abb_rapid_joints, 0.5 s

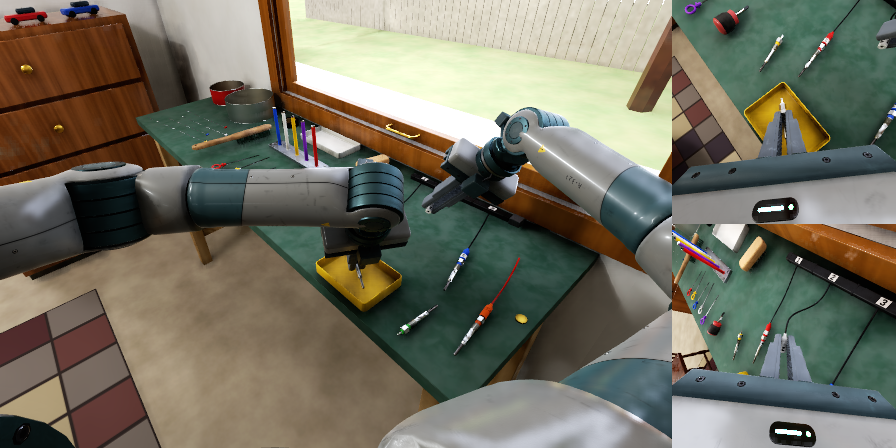R joints 61 57 -58 80 -88 60 -151, 756 -402 66, 42 45 -79, -14 -83 -54, 11. L joints 73 -19 -88 73 -136 99 103, 607 -248 34, 46 12 -88, 25 -97 0, 8. Torso joints 642. Camera 110 -277 516, 78 10 -62, 9 -99 -5
T_ROB_R: MoveAbsJ [60.8,56.7,-58.3,80.3,-87.7,60.4,-150.9], vmax, fine, tool0;
T_ROB_R: g_MoveTo 11.0;
T_ROB_L: MoveAbsJ [72.6,-18.5,-87.8,73.4,-136.5,98.9,103.3], vmax, fine, tool0;
T_ROB_L: g_MoveTo 8.0;
Set_torso [641.7];

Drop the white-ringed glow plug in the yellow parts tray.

T_ROB_R: g_MoveTo 0.0;
T_ROB_L: MoveAbsJ [71.8,-18.6,-88.6,72.7,-137.0,98.3,103.6], vmax, fine, tool0;
T_ROB_L: g_MoveTo 0.3;
